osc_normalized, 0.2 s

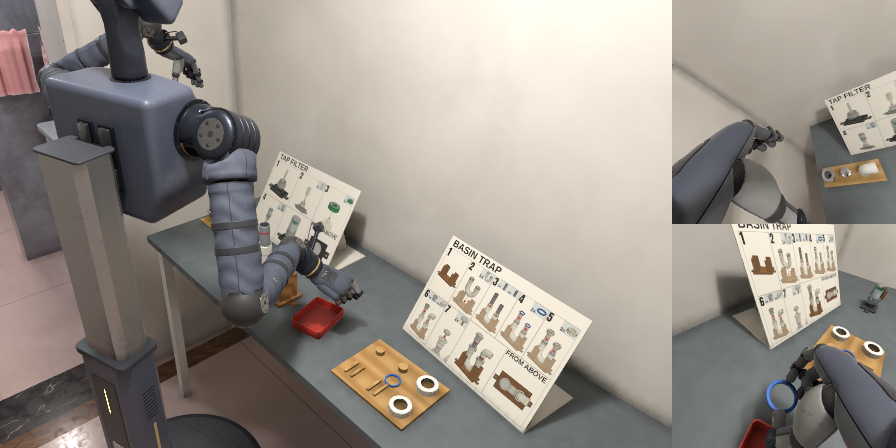R 346 -365 107, 46 0 -89, 0 -100 0, 22, tips 17 21 107, 17 72 108, 7 44 68, -10 41 60, -21 40 54. L 484 273 546, 0 0 -100, -100 0 0, 96, tips 15 12 123, 21 -106 124, 4 -106 125, -13 -107 122, -28 -104 102. Base. Camera -703 -885 1001, 77 41 -50, 48 -87 3

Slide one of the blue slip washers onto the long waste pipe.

[0.034, 0.123, 0.059, -0.006, 0.001, 0.219, 0.60, 0.000, 0.000, 0.000, 0.000, 0.000, 0.000, 0.000, 0.000, 0.000, 0.000, 0.000, 0.000, 0.000, 0.000, 0.000, 0.000, 0.000, 0.000, 0.000, 0.000, 0.000, -1.00, 0.000, 0.000, 0.000, 0.000, 0.000, 0.000, 0.000, 0.000, 0.000, 0.000, 0.000, 0.000, 0.000, 0.000, 0.000, 0.000, 0.000, 0.000]
